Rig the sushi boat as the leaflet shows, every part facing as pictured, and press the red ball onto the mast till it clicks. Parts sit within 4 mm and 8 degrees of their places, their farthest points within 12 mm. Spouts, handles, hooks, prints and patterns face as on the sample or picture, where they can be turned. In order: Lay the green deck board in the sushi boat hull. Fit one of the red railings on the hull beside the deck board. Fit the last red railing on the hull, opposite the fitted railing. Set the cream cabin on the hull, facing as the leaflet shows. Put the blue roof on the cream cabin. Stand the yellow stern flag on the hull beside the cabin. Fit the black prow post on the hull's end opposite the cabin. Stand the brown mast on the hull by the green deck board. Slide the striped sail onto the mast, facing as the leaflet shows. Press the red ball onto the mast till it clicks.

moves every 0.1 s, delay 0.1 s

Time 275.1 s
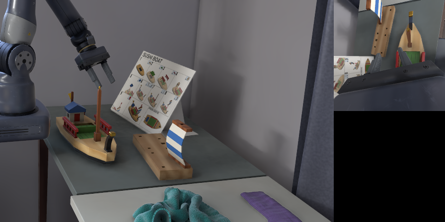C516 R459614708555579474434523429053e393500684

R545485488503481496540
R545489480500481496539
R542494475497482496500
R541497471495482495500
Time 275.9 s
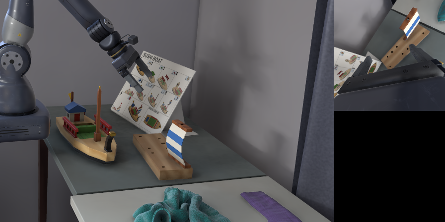C516 R494607690569572506484524404110e400501677

R528506469493483493500
R527507469494484493500
R525508471494484493500
R524512472494483492500
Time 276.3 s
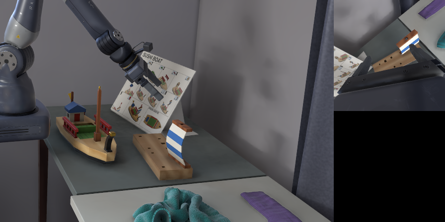C516 R506610677573566517511513401110e413504671

R522515474494484491500
R519518478495486492500
R516521482497487494500
R513524488498490497500
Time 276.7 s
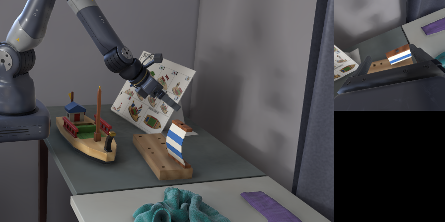C516 R516617666575560529535502406110e427511661

R508523494499495499500
R503515498500498500500
hold
hold
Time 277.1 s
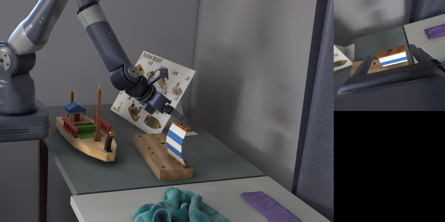C516 R520626662573558536544499410110e437519655

hold
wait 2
R500500501
hold
hold
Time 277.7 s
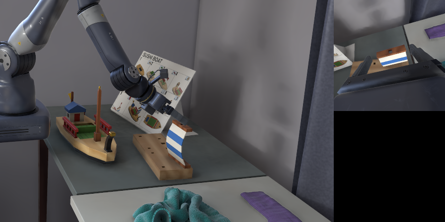C516 R520626662573558536544499410110e437519655

hold
R503505502
R507511504
R509515504
R509514504
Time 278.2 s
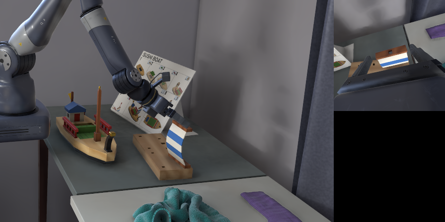C516 R522629663573559536544499410110e440521655

R508513504
R506510503500499500460
R503507502500499500460
R501502501500500500460
